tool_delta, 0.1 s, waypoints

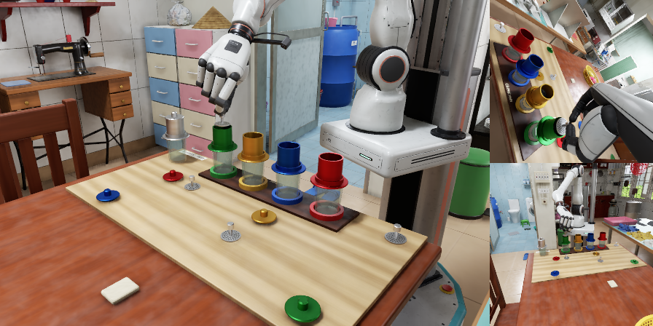R -64 258 944, -30 95 3, -20 -4 -98, 0, tips 25 52 155, 26 80 157, 9 63 89, -14 60 80, -31 60 73. Camera 1189, 0 38 92, 100 1 0

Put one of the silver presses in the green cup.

R507499524500500500500t501507497i501494497m500501500r500500500l501500500
